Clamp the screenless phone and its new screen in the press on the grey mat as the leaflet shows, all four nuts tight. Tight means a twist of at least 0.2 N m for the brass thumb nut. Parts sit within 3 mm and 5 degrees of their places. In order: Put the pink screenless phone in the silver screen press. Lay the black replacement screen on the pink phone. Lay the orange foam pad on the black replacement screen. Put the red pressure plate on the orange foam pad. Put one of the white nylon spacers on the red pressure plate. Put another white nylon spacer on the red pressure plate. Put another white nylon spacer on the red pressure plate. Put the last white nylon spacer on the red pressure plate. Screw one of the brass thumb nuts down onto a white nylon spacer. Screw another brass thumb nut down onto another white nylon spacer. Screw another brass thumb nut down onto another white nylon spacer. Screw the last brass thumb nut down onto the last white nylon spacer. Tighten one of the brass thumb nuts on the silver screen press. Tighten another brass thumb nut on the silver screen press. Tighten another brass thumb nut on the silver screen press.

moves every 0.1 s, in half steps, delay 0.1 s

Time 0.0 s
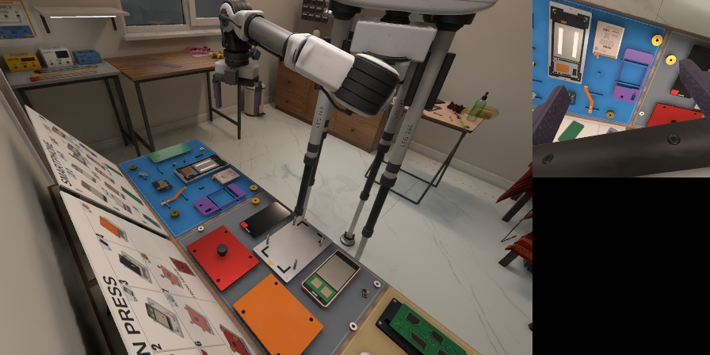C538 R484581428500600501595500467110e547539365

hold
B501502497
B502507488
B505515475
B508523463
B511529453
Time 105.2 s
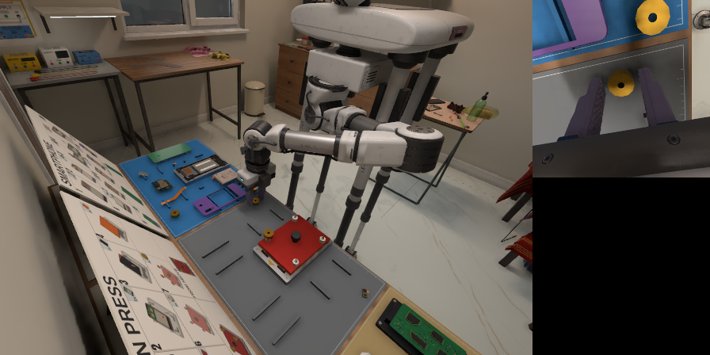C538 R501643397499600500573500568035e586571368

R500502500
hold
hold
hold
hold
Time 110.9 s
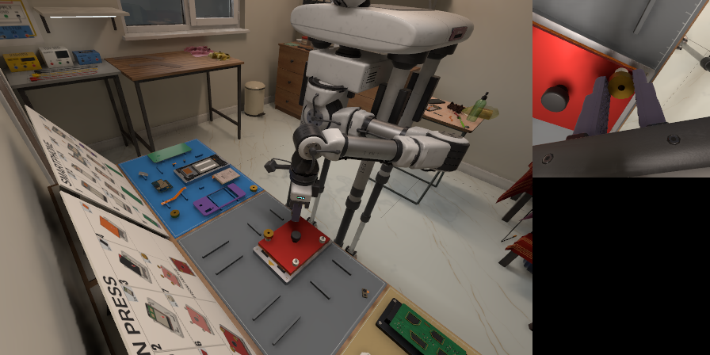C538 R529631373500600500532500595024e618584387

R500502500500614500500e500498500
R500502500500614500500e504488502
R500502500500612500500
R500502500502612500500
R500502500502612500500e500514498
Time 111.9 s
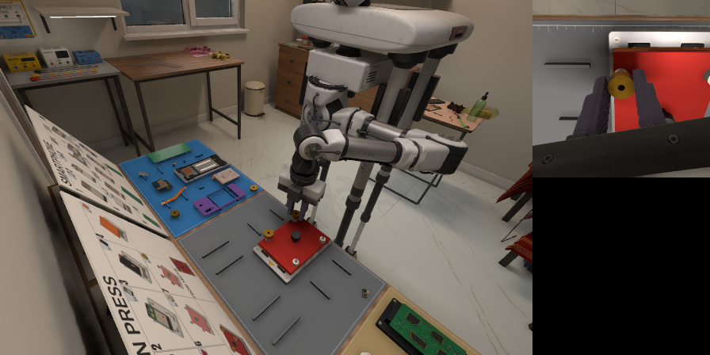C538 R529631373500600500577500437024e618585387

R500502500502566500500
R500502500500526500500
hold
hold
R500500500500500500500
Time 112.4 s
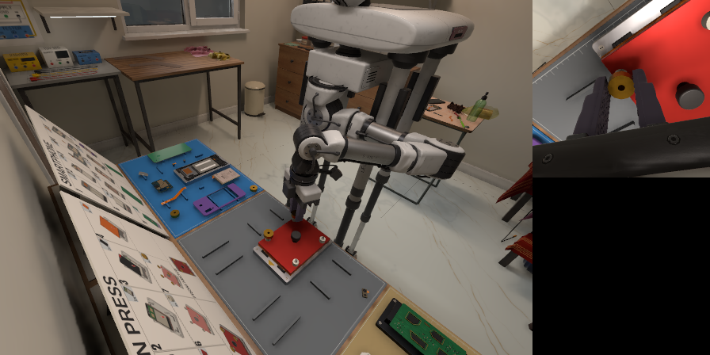C538 R529631373500600500537500407024e617587387

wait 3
R500500500500496500514
R500502500500484500509
R500502500500446500500
R498502500500410500500
R498500500500390500500
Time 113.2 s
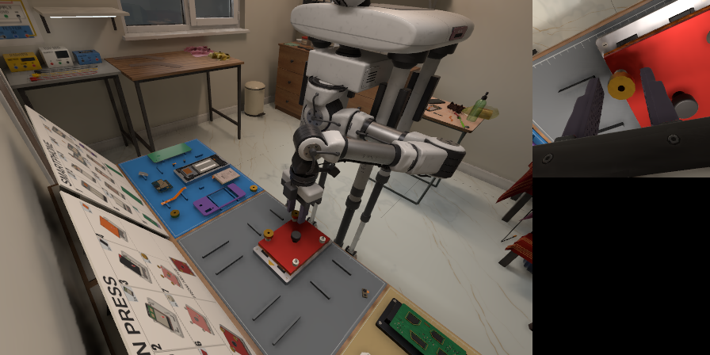C538 R529632373500600501560500420038e617586387

R500500500498386500500
R502500498498386498500
R500500500500386500500
R498500500500386500500
R500500500500386500500
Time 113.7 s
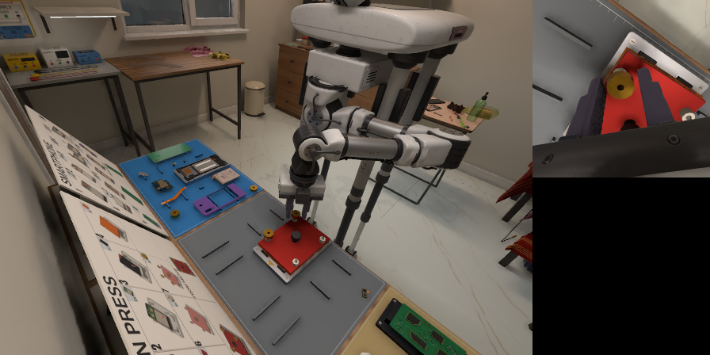C538 R529632373500600501598500520033e618579388

R500500500498386500500
R500500500498386500500
R500500500500386500500
R500498500500384500500
R500498500500386500500
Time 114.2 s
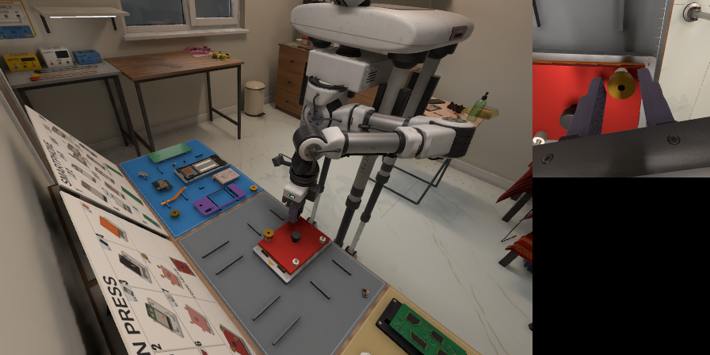C538 R529632373500600501543499590033e618573389

R500500500500386500500
R500500498500386500500
R502500500498386498500
R500500500498386498500
R500500500498386500500
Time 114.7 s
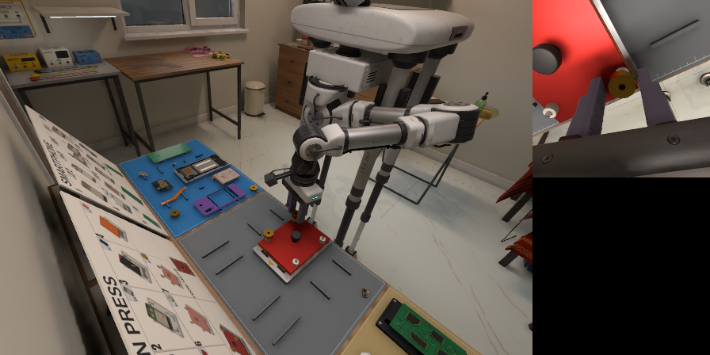C538 R529632373501600500436500577033e617562391

R500500500500386500500e499470510
R500500500500386500500e502502500
R500500500498386500500e502508498
R500500500498386500500e502498502
R500500500500386500500e502504500
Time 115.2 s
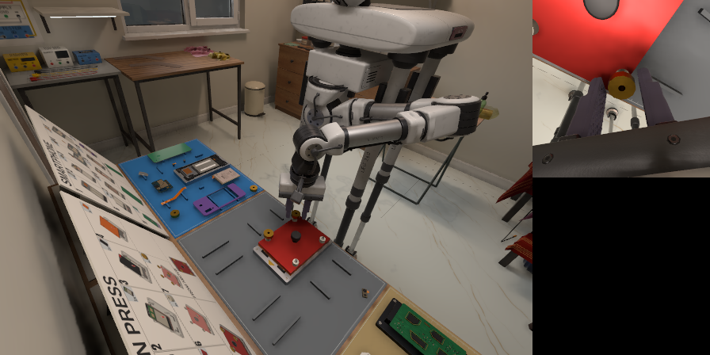C538 R529632373500600500401500485033e616559392

R500500500500386500500e498500500
R500500500500386498500e496490500
R500500500500392498486e498506496
R498500500500428500500
R500500500500474500500
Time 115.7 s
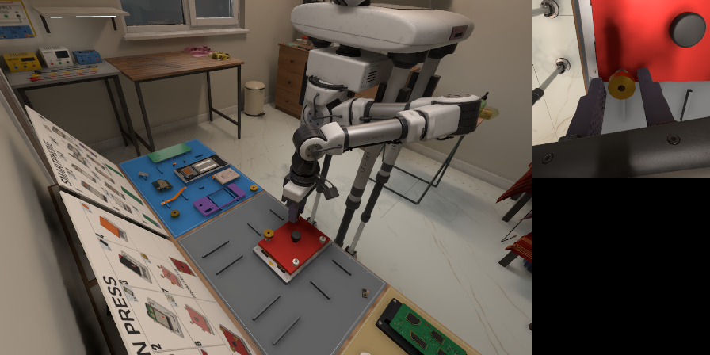C538 R529632373500600501452501412033e616561392

R500500500500536500500
R500500500500586500500
R500500500500610500500e505538491
R500500500500616502500
R500500500502616502500
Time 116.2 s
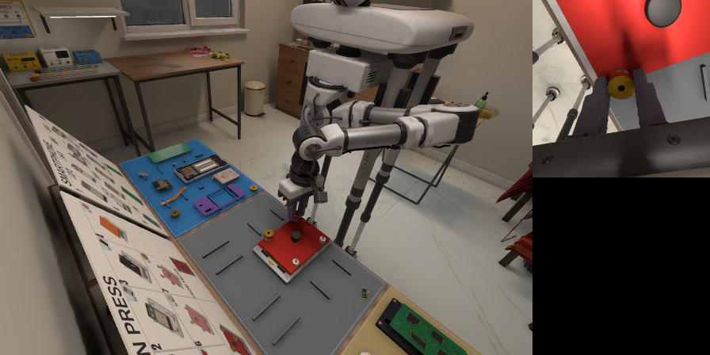C538 R529632373500600500412501453025e617565391

R500500502502614500500
R500500502502614500500
R500500502502616500500
R500500502502616500500
R502500502502614502500
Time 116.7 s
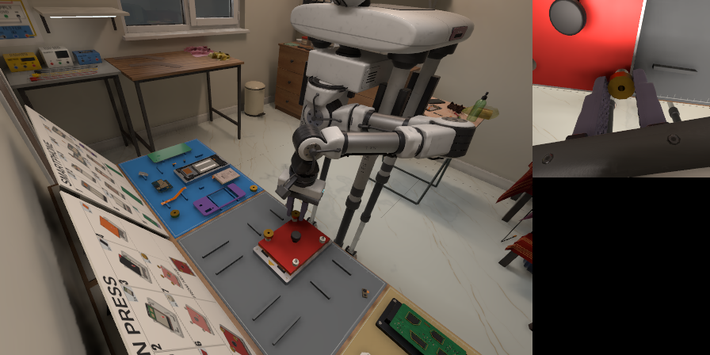C538 R529632373500600500415500553025e618573389

R502500500502614502500e502538496
R502500500502616500500
R502500500502616500500
R502502500502614500500
R502500500502614500500
